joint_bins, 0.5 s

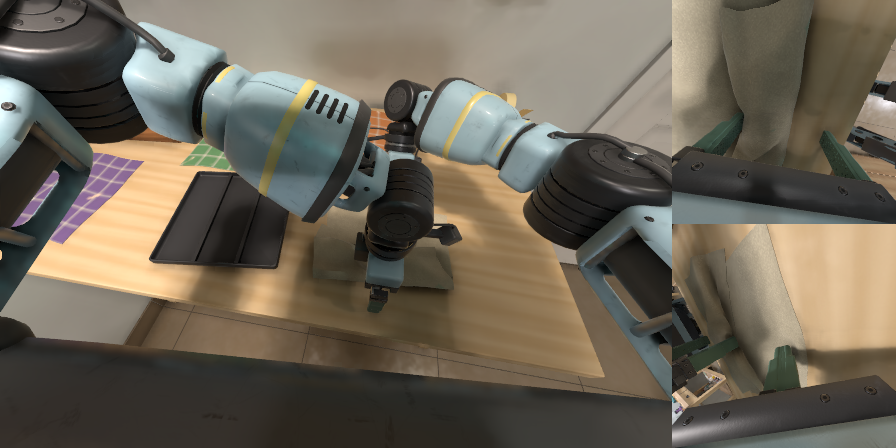R joints 115 6 -94 45 112 -106 -44, 552 -81 16, -53 5 -84, 84 -8 -54, 0. L joints 137 1 -113 105 101 -64 3, 385 -53 18, -1 -1 -100, -100 10 1, 105. Torso joints 340. Base. Head 5 55. Camera 207 6 430, 57 5 -82, 9 -100 0

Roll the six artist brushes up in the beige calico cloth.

128 115 127 98 124 122 112 10 128 128 128 128 128 128 128 243 128 128 128 128 128 128
